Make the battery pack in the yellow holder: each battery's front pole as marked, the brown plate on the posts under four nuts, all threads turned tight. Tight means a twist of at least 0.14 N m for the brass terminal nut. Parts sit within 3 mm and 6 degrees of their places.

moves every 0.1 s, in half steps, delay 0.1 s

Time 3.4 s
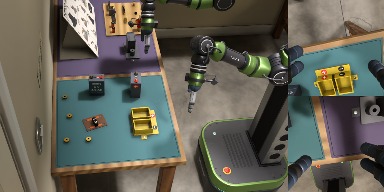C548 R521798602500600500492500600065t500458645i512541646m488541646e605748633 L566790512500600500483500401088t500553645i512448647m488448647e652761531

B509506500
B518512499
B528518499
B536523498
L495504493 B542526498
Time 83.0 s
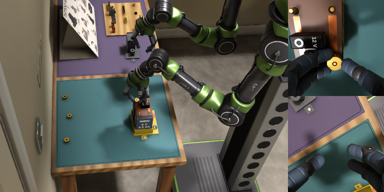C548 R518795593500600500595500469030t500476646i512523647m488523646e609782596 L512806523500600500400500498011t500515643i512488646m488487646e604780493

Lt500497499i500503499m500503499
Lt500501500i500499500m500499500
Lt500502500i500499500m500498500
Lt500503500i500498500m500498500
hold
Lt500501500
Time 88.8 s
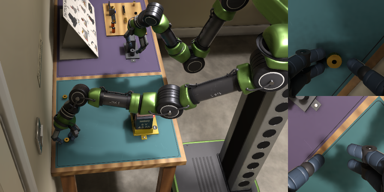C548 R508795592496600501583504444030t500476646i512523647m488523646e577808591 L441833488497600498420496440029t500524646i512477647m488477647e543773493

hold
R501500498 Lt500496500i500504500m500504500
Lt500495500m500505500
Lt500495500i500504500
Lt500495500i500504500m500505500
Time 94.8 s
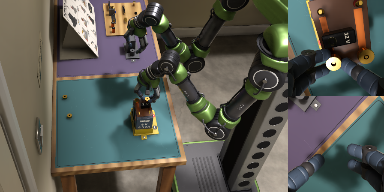C548 R508795592496600501583504444030t500476646i512523647m488523646e577808591 L522806525500600500401500515013t500514644i512485645m488485646e598809496

L505498496500382500500t500501500i500499500m500499500
L504498498500372500500i500499501
L503498499499404502500t500493498i500503500m500504499
L503498499499456502500t500486495i500508498m500509497
L502498501499524502500t500482492i500512495m500513495
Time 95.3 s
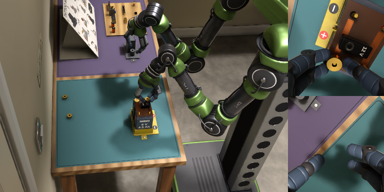C548 R508795592496600501583504444030t500476646i512523647m488523646e577808591 L523806524500600501413501452015t500516645i512485646m488484646e594807501

L502498501498578499500t500485493i500510496m500511496
L502498501500612500500t500487495i500508497m500510497
L502496501500614500500t500491497i500506498m500507498
L502498501501552503500t500497499i500502499m500503499
L503498499501476503500t500501500i500499500m500499500
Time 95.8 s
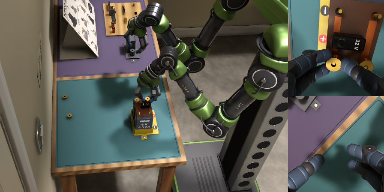C548 R508795592496600501583504444030t500476646i512523647m488523646e577808591 L523806525501600500400501490012t500514645i512486645m488485646e597808498

L504498498501410503500t500502500i500498500m500498500
L504498498500382500500t500499500i500499501m500500501
L503498499499408502500t500493498i500503500m500505499
L500498500499458502500t500487495i500508498m500510497
L500498500499524502500t500484493i500512496m500513495
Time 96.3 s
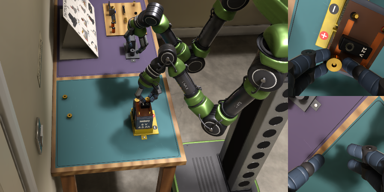C548 R508795592496600501583504444030t500476646i512523647m488523646e577808591 L523806524501600500413501451015t500516645i512485646m488483647e594807501

L502498501500578500500t500489495i500508497m500509496
L502498501500610500500t500494498i500504498m500506498
L502496501500612500500t500496499i500503499m500504499
L502496501501550503500t500498500i500501500m500501500
L503498499501474503500t500500499i500499500m500499500
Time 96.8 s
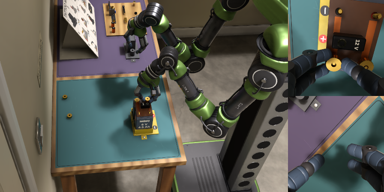C548 R508795592496600501583504444030t500476646i512523647m488523646e577808591 L523806525501600499400501497013t500515645i512486646m488484646e597809497

L504498498501410503500t500501499i500498500m500498500
L504498498500382500500t500500501i500500501m500502500
L503498499499408502500t500498500i500502500m500503499
L500498500499456502500t500491497i500507498m500508498
L500498500499524502500t500486494i500510496m500510496
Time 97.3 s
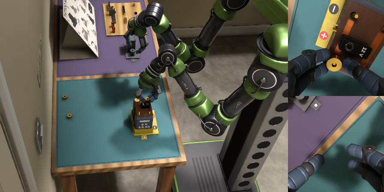C548 R508795592496600501583504444030t500476646i512523647m488523646e577808591 L523806524500600500413501452015t500517645i512485647m488483647e594807501

L500498500500578500500t500492497i500506498m500506498
L502498501500612500500t500494498i500505498m500505498
L502498501502612501500t500496499i500503499m500503499
L502498501501550503500t500498500i500501500m500501500
L503498499501474503500t500500499i500499500m500499500
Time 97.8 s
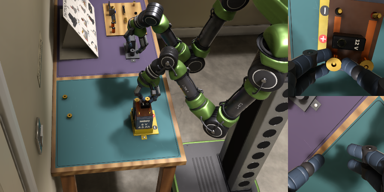C548 R508795592496600501583504444030t500476646i512523647m488523646e577808591 L523806525501600500400501491013t500515645i512486646m488484646e597808498

L504498498500408500500t500502500i500498500m500498500
L504498498500382500500t500500501i500500501m500502500
L503498499499408502500t500498500i500502500
L500498500499456502500t500492497i500506498m500507498
L500498500499524502500t500489495i500508497m500508497
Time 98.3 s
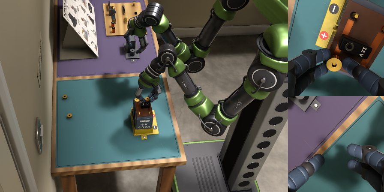C548 R508795592496600501583504444030t500476646i512523647m488523646e577808591 L523806524501600500412501452016t500517646i512485647m488483647e594807501

L500498500500578500500t500494497i500505498m500504498
L502498501500612500500t500496499i500504499m500503499
L502496501502618501500
L502496501501590503500t500495499m500504499
Lt500494498
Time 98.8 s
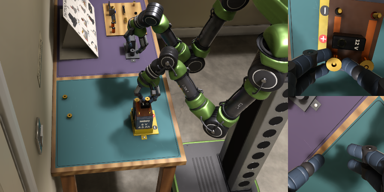C548 R508795592496600501583504444030t500476646i512523647m488523646e577808591 L523806525501600500400501492013t500515645i512486646m488484646e597808498

Li500504498
L501498498t500495498
Lt500496499i500503499m500503499
Lt500497499
L503498499500494500500t500498499i500502499m500502499
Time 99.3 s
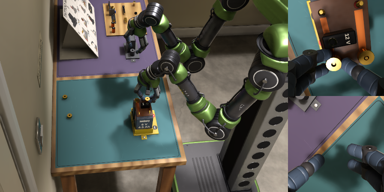C548 R508795592496600501583504444030t500476646i512523647m488523646e577808591 L523806525500600500401500515013t500515645i512486646m488484646e598809496

L503498499500462500500t500499500i500501500m500501500
L503498499500422500500t500501500i500499500m500499500
L504498498500386500500t500502500i500498500m500498500
L503498499500372500500t500500501i500499500m500502500
L502498501499404502500t500499500i500501500m500501500
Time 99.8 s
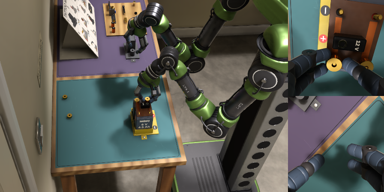C548 R508795592496600501583504444030t500476646i512523647m488523646e577808591 L523806524501600500404501473017t500517645i512484646m488482647e596808498

L502498501499456502500t500495498i500504499m500504499
L502498501499524502500t500491496i500508497m500507497
L503498499500578500500t500493497i500506498m500505498
L502498501500612500500t500496499i500505499m500503499
L502498501500612500500t500497499i500503499m500502500
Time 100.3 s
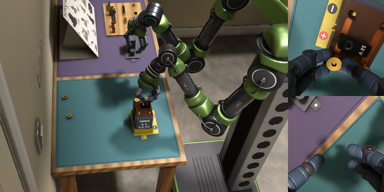C548 R508795592496600501583504444030t500476646i512523647m488523646e577808591 L523806525501600500405501468013t500515645i512486646m488485646e595808500

L502498501501550503500t500499500i500501500m500501500
L501498498501474503500t500501500i500499500m500499500
L502498497502408501500t500502500i500497500m500498500
L503498499500382500500t500499500i500499500m500501500
L502498501499408502500t500497499i500502499
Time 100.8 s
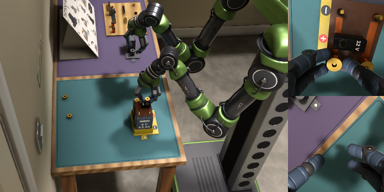C548 R508795592496600501583504444030t500476646i512523647m488523646e577808591 L523806524501600500407501464017t500517645i512484646m488483646e595808500

L502498501499456502500t500493497i500507498m500506498
L501498498499524502500t500488496i500510497m500509497
L501498498500578500500t500489496i500510497m500509497
L502498501500610500500m500507497
L502498501500612500500t500494498i500505499m500504499
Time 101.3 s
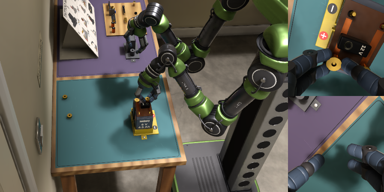C548 R508795592496600501583504444030t500476646i512523647m488523646e577808591 L523806525501600500403501475012t500515645i512486646m488485646e596808499

L502498501501550503500t500498499i500501499m500501499
L503498499501474503500t500501500i500499500m500499500
L504498498501410503500t500502500i500498500m500498500
L504498498499382502500t500500501i500501500m500500501
L501498498499408502500t500496499i500503499m500503499
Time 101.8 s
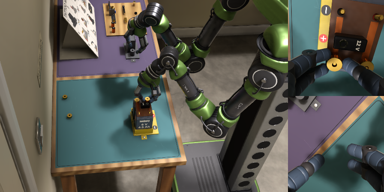C548 R508795592496600501583504444030t500476646i512523647m488523646e577808591 L523806524501600500404501473016t500517645i512485646m488483646e596808498

L500498500499456502500t500492497i500506498m500506498
L500498500500524500500t500493497
L502498501500578500500
L502498501500612500500t500494498i500506498m500505498
L502496501502612501500t500496499i500504499m500504499
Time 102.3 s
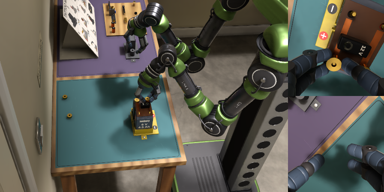C548 R508795592496600501583504444030t500476646i512523647m488523646e577808591 L523806525501600500405501468013t500515645i512486646m488484646e595808500

L502496501501550503500t500498500i500501500m500501500
L503498499501474503500t500501500i500499500m500499500
L504498498499408502500t500502500i500497500m500498500
L504498498500382500500t500500501i500499500m500501500
L503498499499408502500t500497500i500502500
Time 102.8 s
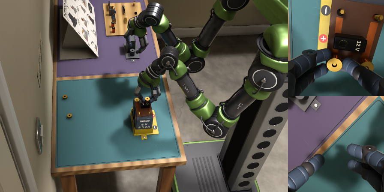C548 R508795592496600501583504444030t500476646i512523647m488523646e577808591 L523806524501600500404501473017t500517645i512485646m488483646e596808498

L500498500499456502500t500491497i500507498m500506498
L500498500499524502500t500487495i500510497m500509497
L500498500500578500500t500491496i500507498m500507498
L502498501500612500500t500493497
L502498501502618501500t500495498i500505499m500504499
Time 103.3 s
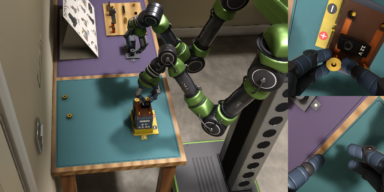C548 R508795592496600501583504444030t500476646i512523647m488523646e577808591 L523806525501600500403501476012t500515645i512486646m488485646e596808499

L502498501501590503500
Li500504499
Lt500495498m500503499
L503498499502508501500t500496499i500503499
Lm500502499
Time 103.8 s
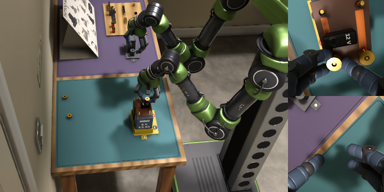C548 R508795592496600501583504444030t500476646i512523647m488523646e577808591 L523806525500600500401500514013t500515645i512486647m488484646e598809496

Lt500497499
Li500502499
L503498499500494500500t500498499m500502500
L503498499500460500500t500499500i500501500m500501500
L503498499500422500500t500501500i500499500m500499500
L503498499500386500500t500502500i500498500m500498500
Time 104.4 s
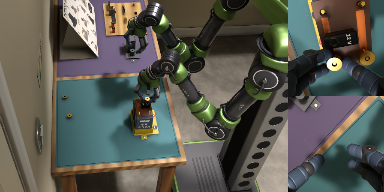C548 R508795592496600501583504444030t500476646i512523647m488523646e577808591 L523806525500600500400500510014t500516645i512486646m488484646e598809496

L503498499500372500500t500499500i500501500m500501500
L502498501499404502500t500499500i500500501m500502500
L500498500499456502500t500496498i500503499m500503499
L500498500499524502500t500493497i500506498m500505498
L500498500500578500500t500494498m500504499
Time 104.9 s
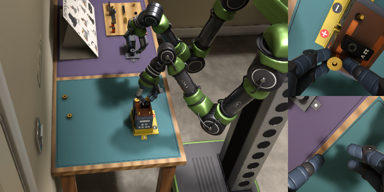C548 R508795592496600501583504444030t500476646i512523647m488523646e577808591 L523806525500600500415500447014t500516645i512485647m488484646e594807501

L502498501500610500500t500496499i500505498m500503499
L502498501500612500500t500497499i500504498m500502499
L502498501501550503500t500499500i500501500m500501500
L503498499501474503500t500501500i500498501m500499500
L503498499501408503500t500502500i500497500m500498500
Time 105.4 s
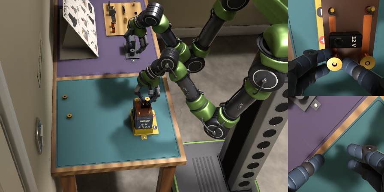C548 R508795592496600501583504444030t500476646i512523647m488523646e577808591 L523806525501600500400501500014t500516645i512486646m488485646e597809497

L503498499500380500500t500499500i500500499m500501500
L501498498499408502500i500504499
L501498498499456502500t500493498i500507498m500505499
L501498498499524502500t500488495i500510497m500509497
L502498501500578500500i500510497
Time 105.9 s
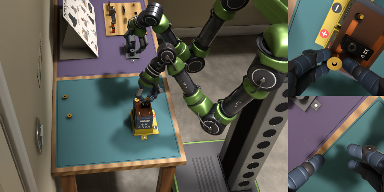C548 R508795592496600501583504444030t500476646i512523647m488523646e577808591 L523806525500600500415500447014t500516645i512486646m488484646e594807501

L502498501500610500500t500493497i500508497m500506498
L502498501500612500500t500497499i500504499m500503499
L502498501501550503500t500499500i500501500m500501500
L503498499501474503500t500501500i500499500m500499500
L501498498501408503500t500501500i500498500m500498500
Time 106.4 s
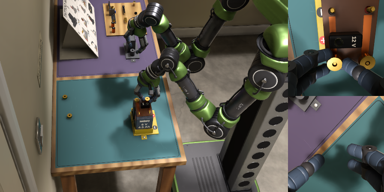C548 R508795592496600501583504444030t500476646i512523647m488523646e577808591 L523806525501600500400501500013t500516645i512487647m488485646e597809497

L501498498500380500500t500499501i500499500m500500501
L502498501499406502500t500498500i500502500m500502500
L502498501499456502500t500494498i500507498m500507498
L502498501499524502500t500492496i500509497m500508497
L500498500500578500500t500494497i500506498m500505498
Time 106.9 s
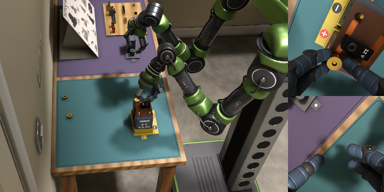C548 R508795592496600501583504444030t500476646i512523647m488523646e577808591 L523806525500600500415500447014t500516645i512486647m488485647e594807501

L500498500500612500500t500497499i500504499m500502500
L500498500500612500500t500498500i500502499m500501500
L502498501501550503500t500499500i500501500m500501500
L503498499501474503500t500501500i500499500m500500499
L504498498502408501500t500502500i500498500m500498500
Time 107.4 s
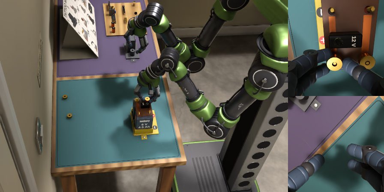C548 R508795592496600501583504444030t500476646i512523647m488523646e577808591 L523806525501600499400501500014t500517645i512486647m488485647e597809497

L502498497500380500500t500498500i500502500m500502500
L500498500499406502500t500499500i500502500m500501500
L500498500499456502500t500495499i500505499m500504499
L502498501499524502500t500492497i500507497m500507497
L502498501500578500500t500494497i500506497
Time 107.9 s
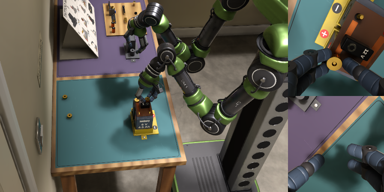C548 R508795592496600501583504444030t500476646i512523647m488523646e577808591 L523806525500600500415500447015t500517645i512486647m488484647e594807501

L502498501500612500500t500497499i500503499m500503499
L502498501502618501500t500499500i500502500m500501500
L500498500501590503500t500498499i500502499m500502499
Lt500497499i500503499
hold
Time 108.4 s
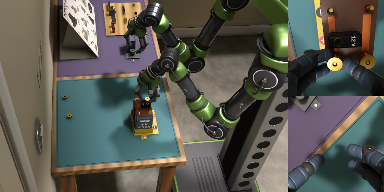C548 R508795592496600501583504444030t500476646i512523647m488523646e577808591 L523806525501600500400501505014t500517645i512487647m488485646e597809497

L502498501t500496499i500504498m500503499
Li500505498m500504499
hold
hold
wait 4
L502498501500462500500t500498499i500502499m500502499
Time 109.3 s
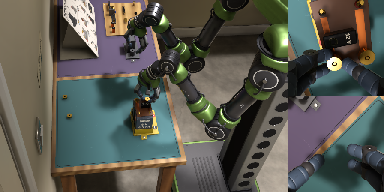C548 R508795592496600501583504444030t500476646i512523647m488523646e577808591 L523806525500600500401500515013t500516645i512487647m488485646e598809496

L503498499500420500500t500499500i500501500m500500501
L503498499500384500500t500502500i500498500m500498500
L504498500500372500500t500500501m500501500
L502498501499404502500
L502498501499454502500t500498499i500503499m500503499
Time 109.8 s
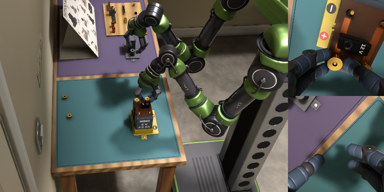C548 R508795592496600501583504444030t500476646i512523647m488523646e577808591 L523806525501600500409501458016t500518646i512485647m488484647e595808500

L502498501499522502500t500494497i500506498m500505498
L502498501500576500500i500507498
L502498501500610500500
L502496501500612500500t500496499i500504499m500501500
L500496500501550503500t500499500i500501500
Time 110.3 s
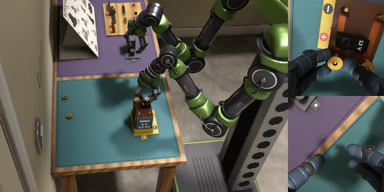C548 R508795592496600501583504444030t500476646i512523647m488523646e577808591 L523806525501600500401501484013t500517645i512486646m488487646e596808499

L501498498501474503500t500501500i500499500m500499500
L502498497501408503500t500502500i500498500m500498500
L504498498499380502500t500499500i500502499m500500501
L503498499499406502500t500496499i500505499m500503500
L502498501499456502500t500492498i500507498m500506498
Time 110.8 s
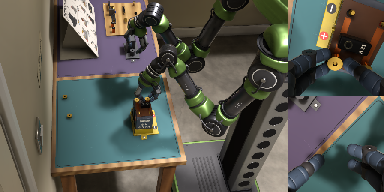C548 R508795592496600501583504444030t500476646i512523647m488523646e577808591 L523806525500600500410500457016t500518645i512485646m488484647e595808500

L502498501500524500500t500492497m500506497
L502498501500578500500i500506498m500505498
L502498501500612500500t500494498m500503499
L502498501502612501500t500496499i500504499m500502500
L500498500501550503500t500499500i500501500m500501500
